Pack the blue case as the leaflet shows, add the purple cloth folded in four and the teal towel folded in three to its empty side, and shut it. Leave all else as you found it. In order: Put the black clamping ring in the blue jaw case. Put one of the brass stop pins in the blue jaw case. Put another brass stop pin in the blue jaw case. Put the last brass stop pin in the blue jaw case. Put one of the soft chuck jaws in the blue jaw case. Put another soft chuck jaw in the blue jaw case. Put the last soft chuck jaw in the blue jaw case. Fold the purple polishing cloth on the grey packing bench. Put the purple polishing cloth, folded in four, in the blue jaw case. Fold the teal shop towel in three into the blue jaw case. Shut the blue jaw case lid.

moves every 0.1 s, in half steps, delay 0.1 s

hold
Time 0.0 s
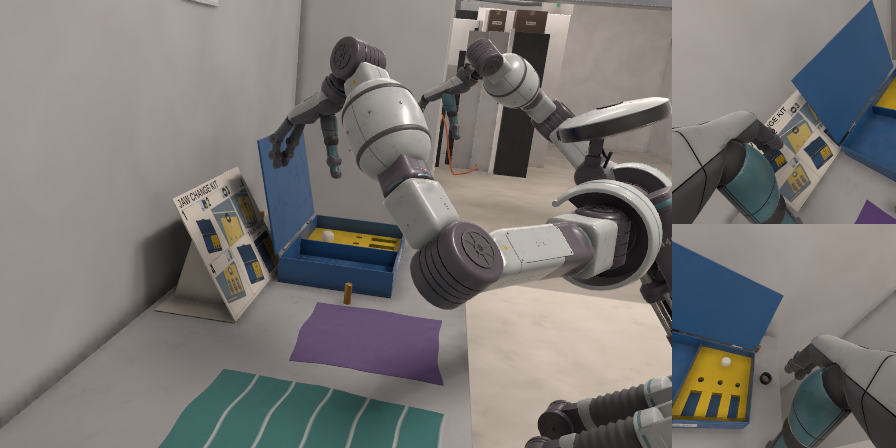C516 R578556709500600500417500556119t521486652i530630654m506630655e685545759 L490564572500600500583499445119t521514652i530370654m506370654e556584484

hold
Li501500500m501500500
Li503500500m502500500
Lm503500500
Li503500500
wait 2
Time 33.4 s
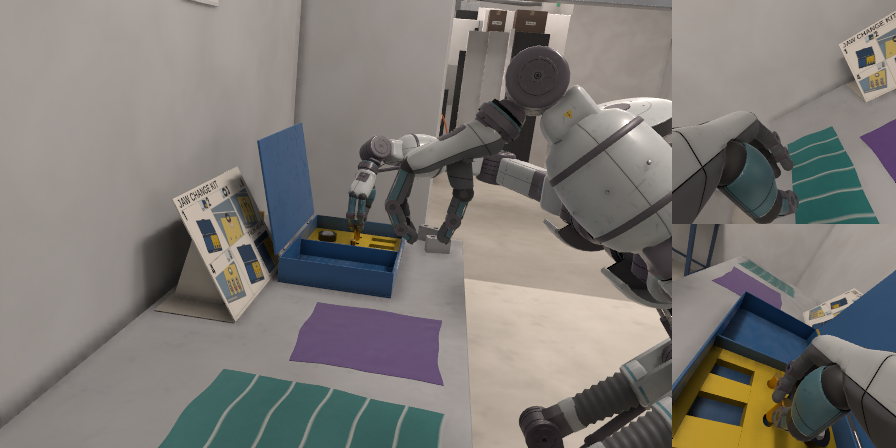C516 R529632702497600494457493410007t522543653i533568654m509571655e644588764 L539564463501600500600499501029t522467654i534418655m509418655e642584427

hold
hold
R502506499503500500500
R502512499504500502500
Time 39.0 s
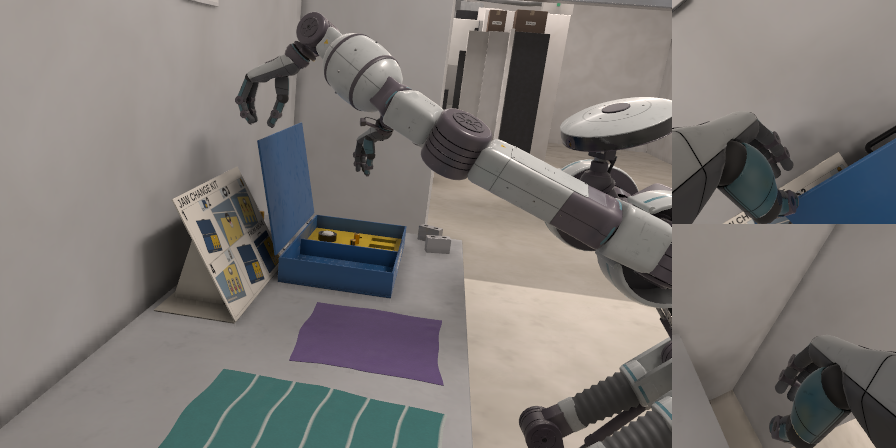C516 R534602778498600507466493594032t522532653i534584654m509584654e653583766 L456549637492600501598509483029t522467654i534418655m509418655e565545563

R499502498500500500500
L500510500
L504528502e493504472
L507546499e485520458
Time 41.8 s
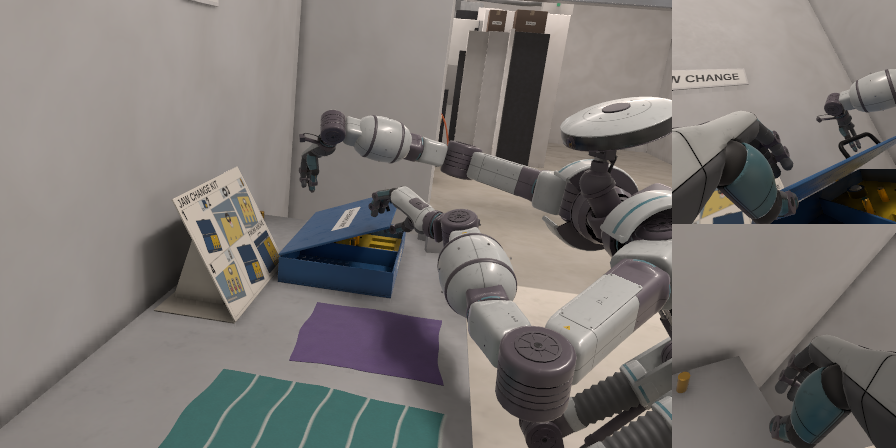C516 R485618761499600506466494594032t522532653i534584654m509584654e610583749 L539606622454558567554578468029t521467654i534418654m509417655e589620466

R393534464 L514572502491520512500e530524479
R396530465 L510564503489516511500e520514487
R403530467502500503500 L504552502490510510500t501496499e514510492
R421526473 L500534500492506506500e506504495
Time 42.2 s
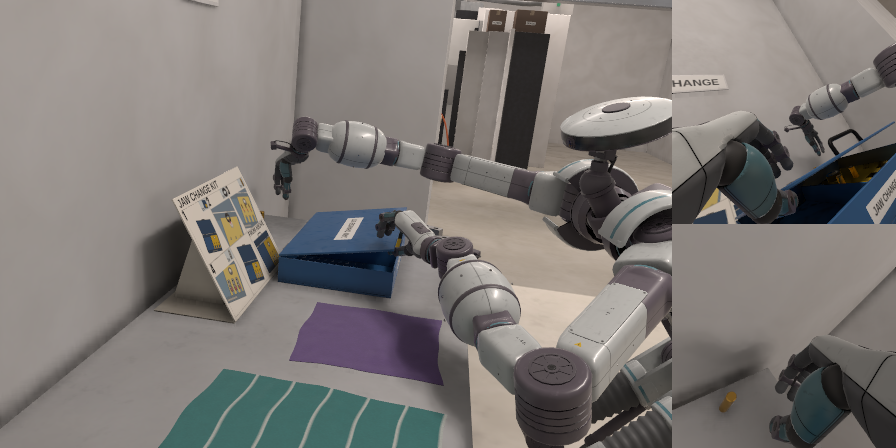C516 R464625754499600505466495594032t522532653i534584654m509584654e591583733 L543620622458559569542580458028t522466653i534418654m509417655e596627462

R442518482 Le502500499
R467508490
R485500497 Lt499497499
hold
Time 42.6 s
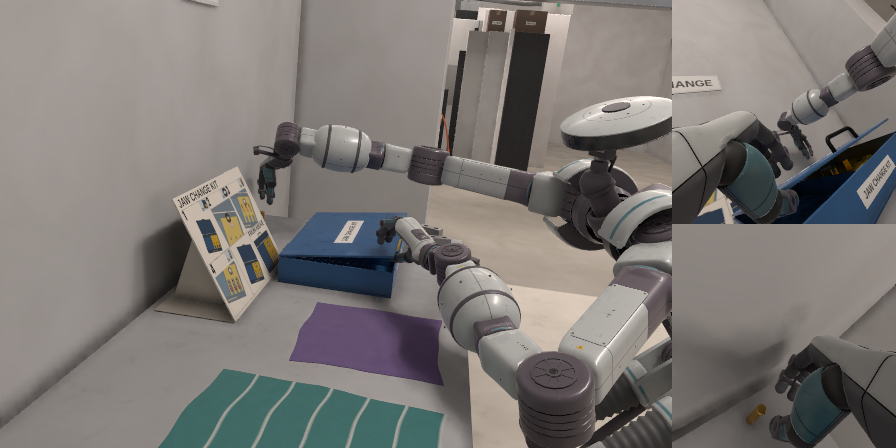C516 R453628751498600506466494594032t522532653i534584654m509584654e579584719 L544623622458560569540580455028t523466653i534418654m509417655e597628461

Lt498497499
L496500501
R497504500
R490516497
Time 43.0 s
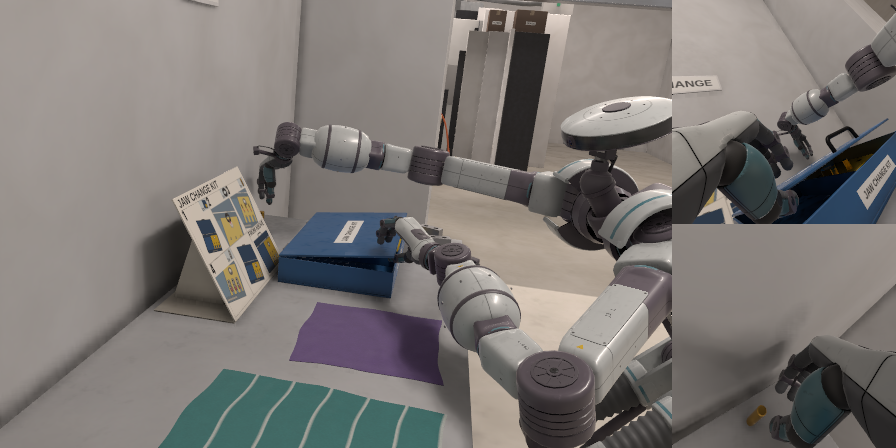C516 R453628751498600507466493594032t522532653i534584654m509584654e579584719 L544623622458560568540580455028t522466653i534418654m509417655e597628461

R479530493 Lt498496500
R477546493
R481554495 Lt498496500
R492552499
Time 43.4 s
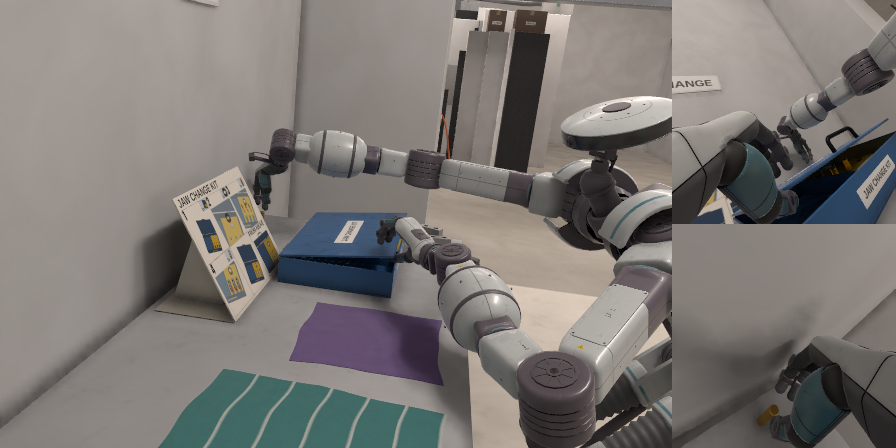C516 R449635750498600506466493594032t522532653i534584654m509584654e576586715 L544623622458560568540580455028t522466653i534418654m509417655e597628461

R497538500
R501522502 Lt497496499
hold
hold
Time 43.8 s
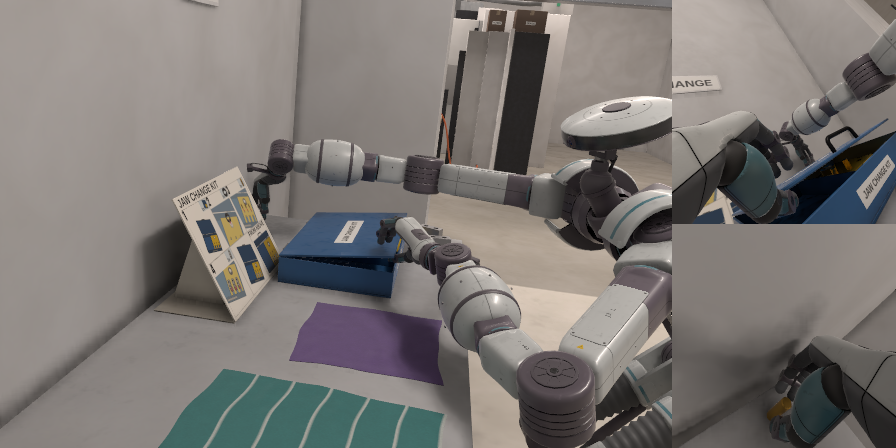C516 R449642750498600506466493594032t522532653i534584654m509584654e575590713 L544623622458560568540580455028t521466654i534418654m509417655e597628461

hold
Rt500503500i500498500m500497500
Rt500505500i500496500m500495500
hold
Rt500504500i500496500m500495500
Rt500504500i500496500m500495500
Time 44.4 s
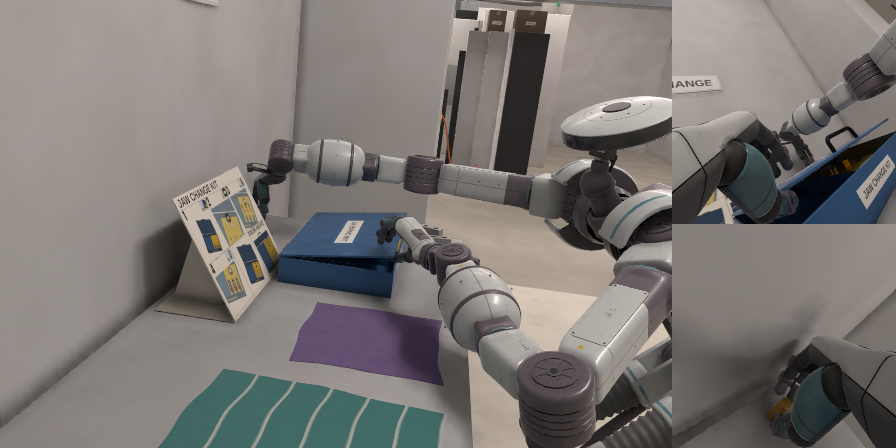C516 R449641750498600507466493594024t522536653i534581654m509580654e575590714 L544623622458560568540580455028t521466653i534418654m509417655e597628461

Ri500496500m500495500
Rt499504500i500496500m500495500 Lt498496498
Rt499504500i500496500m500495500
Rt500504500i500496500m500495500
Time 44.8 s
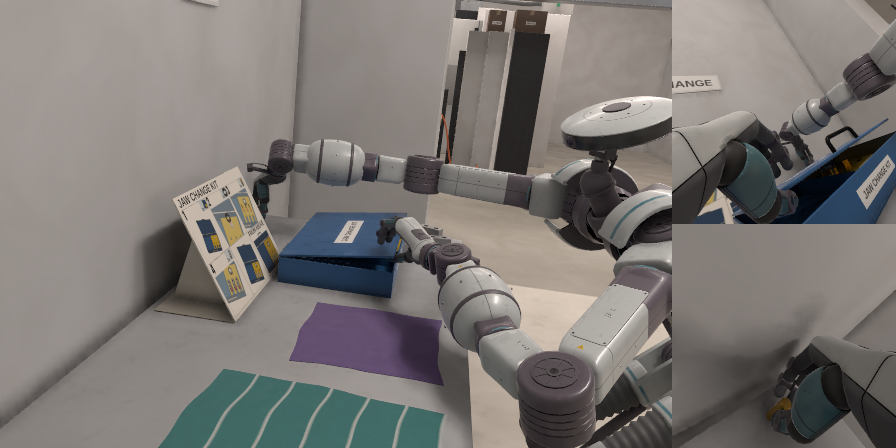C516 R449641750498600507466493594015t522540653i534576654m509574654e575590714 L544623622458560568540580455028t521466653i534418654m509417655e597628461

Rt500499500i500496500m500500499
Ri500496500m500501499
Ri500495500 Lt498497500
Rt500502500i499500500
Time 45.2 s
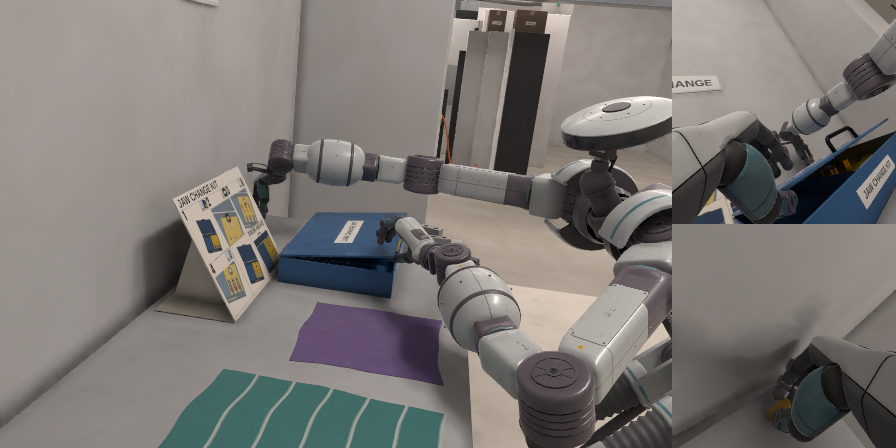C516 R449641750498600507466493594012t522540653i534572655m509573654e575590714 L544623623458560568540580455028t521466652i534418654m509417655e597628461

Rt500508498i499499499m500497499
Rt501511497i499498498m499495498
Rt501508498m499496499 Lt499497500
R500490500t501508498i499496499m499495499 L494488499502498499500
